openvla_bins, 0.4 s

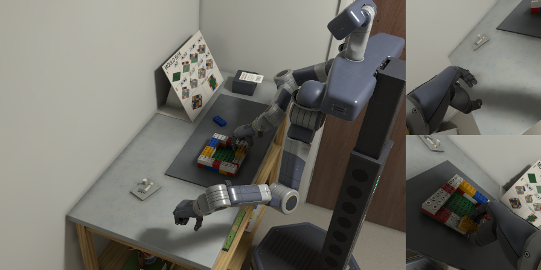R 161 63 1892, -3 79 62, -92 -27 29, 26, tips 15 26 124, 24 67 125, 6 67 125, -10 42 56, -22 42 51. L -46 304 1541, -3 79 61, 83 36 -43, 39, tips 15 -19 124, 24 -73 125, 7 -73 125, -10 -40 66, -21 -39 59. Base. Camera 1269, 3 -79 -62

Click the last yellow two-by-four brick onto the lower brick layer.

124 128 129 128 128 128 29 128 128 128 128 128 128 128 128 128 128 128 128 128 128 128 128 128 128 128 128 128 103 128 128 128 128 128 128 128 128 128 128 128 128 128 128 128 128 128 128
